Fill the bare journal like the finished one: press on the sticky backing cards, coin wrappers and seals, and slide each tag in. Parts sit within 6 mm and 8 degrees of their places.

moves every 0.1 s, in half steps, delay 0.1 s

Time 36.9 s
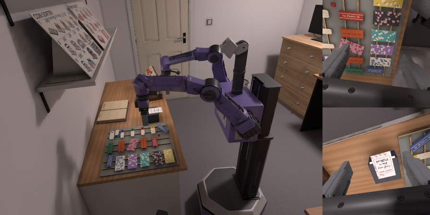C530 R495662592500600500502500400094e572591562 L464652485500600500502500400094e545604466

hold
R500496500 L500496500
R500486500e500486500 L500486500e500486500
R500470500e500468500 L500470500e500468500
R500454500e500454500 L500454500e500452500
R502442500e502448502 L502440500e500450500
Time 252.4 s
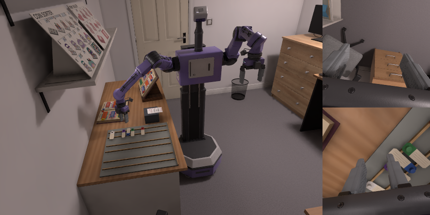C530 R415702559500600500590500456039e480593568 L611619514500600500599500513094e621571597

R549502468500430498500
R541502472500440500500
R533502479500452500500
R523502485500466500500
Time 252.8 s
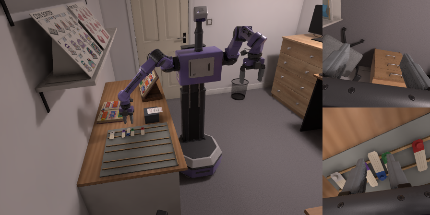C530 R424703553500600500600500497039e485591568 L611619514500600500599500513094e621571597

R516502489500476500500
R508502494
hold
R500500500
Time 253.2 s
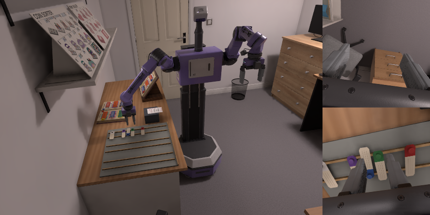C530 R427703551500600500599500511039e485590568 L611619514500600500599500513094e621571597

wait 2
R502518502500498498486e498514494
R504538502
R504548502
R502544500
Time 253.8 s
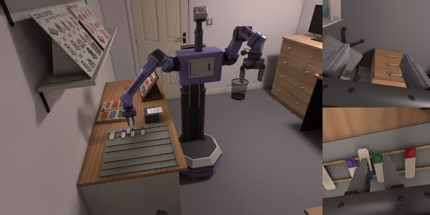C530 R427707552501600500599499512025e484594567 L612619514500600500599500513094e621572597

R502532500
R502522500
R502512500
R500506500
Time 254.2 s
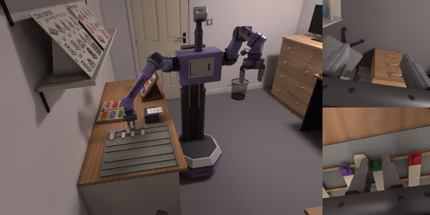C530 R427713552501600500599499512025e482597566 L611619514500600500599500513094e621572597

hold
hold
R500500500500500500485
hold
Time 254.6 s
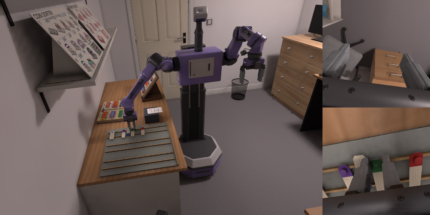C530 R427714552501600500599499512022e482597566 L611619514500600500599500513094e621572597

hold
hold
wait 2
R500486502
R498472502500502502500
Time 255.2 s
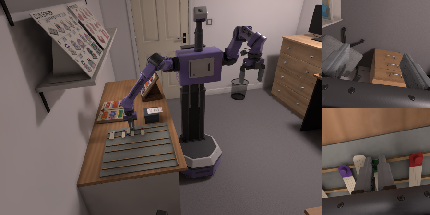C530 R427713552501600500599499512012e482596566 L611619514500600500599500513094e621572597

R492460502500516502500
R484458505500534500500
R474464509500554500500e504494502
R466472512500568500500e498504498
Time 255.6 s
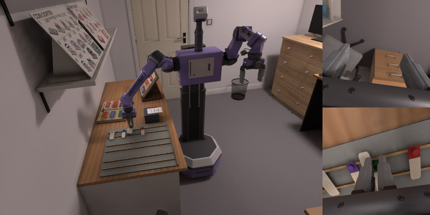C530 R425706553500600500600500494012e484593568 L612619514500600500599500513094e621572597

R463482514500574500500e492508498
R463486514500576500500e486510499
R463490514500576500500e484512499
R463492514500576500500e482512499
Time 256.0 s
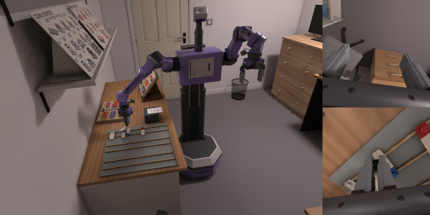C530 R418703555500600500586500449012e482595567 L611619514500600500599500513094e621571597

R463494514500576500500e480514499
R463496514500576500500e480514501
R463498514500576500500e478516501
R463500514500576500500e478516501
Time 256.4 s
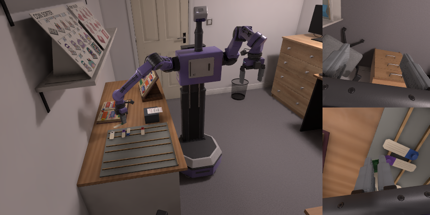C530 R411702557500600500552500415012e478598567 L611619514500600500599500513094e621572597

R463498514500576502500e478516501
R463500514500576502500e478516501
R463500514500576500500e476518503
R463500514498576500500e474516505
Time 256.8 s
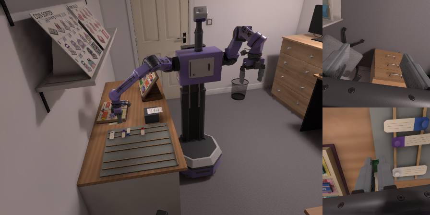C530 R404702560500600500506500400012e474601567 L611619514500600500599500513094e621571597

R465500514500576500500e474516505
R465500514500576500500e476516505
R463498514500576500500e474520505
R463500514500576502500
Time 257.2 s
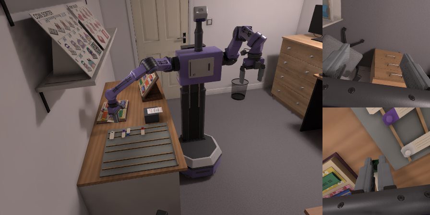C530 R397702562500600500459500409012e469604568 L611619514500600500599500513094e621571597

R463498514500576502500
R462496512500576500500
R463492514498576500500
R465492514498576500500
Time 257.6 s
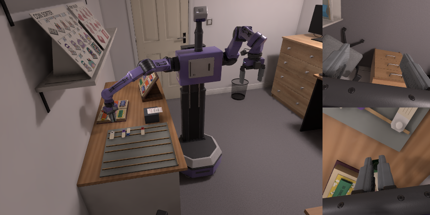C530 R390702565500600500421500439012e464606571 L611619514500600500599500513094e621571597

R467492514500572500500e478514509
R468492511500566500500e480518507
R472494509500556502500
R478494507500544502500
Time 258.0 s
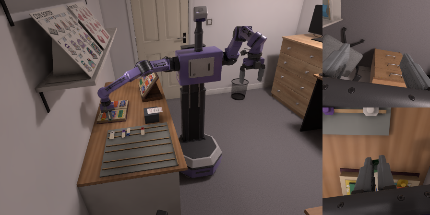C530 R384700567500600500403500477012e460609572 L611619514500600500599500513094e621571597

R484496505500532500500
R490496504500522500500
R494498502500512500500
hold
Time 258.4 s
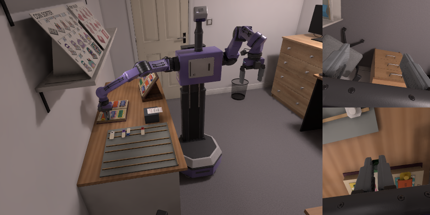C530 R382700568500600500400500493012e458609573 L611619514500600500599500513094e621571597

hold
R502500500500500500500
hold
R500502500
R500512498
R500524496
